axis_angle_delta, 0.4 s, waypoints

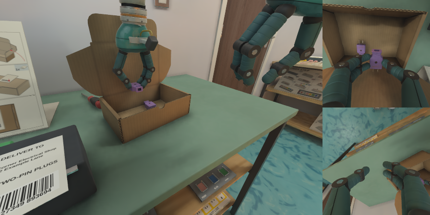R 397 -207 166, 20 8 -98, -1 100 8, 30, tips 0 -24 145, 12 23 146, -12 23 147. L 568 23 108, 10 8 -99, -52 85 2, 24, tips 0 21 145, 12 -21 146, -12 -21 146. Base. Head -7 28. Camera 194 -11 221, 88 -10 -47, -12 -99 0

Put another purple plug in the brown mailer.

right position: 0.0 0.0 0.0; gripper: 3.0; thumb: 0.0 -0.1 0.0; index: 0.0 0.0 0.0; middle: 0.0 0.0 -0.1
left position: 0.1 0.1 -2.4; rotation: -0.67 -0.70 0.24 0.4; gripper: 0.9; thumb: 0.0 -2.5 -1.1; index: 0.0 2.1 -0.8; middle: 0.0 2.1 -0.8
base: 0.0 0.0 0.0
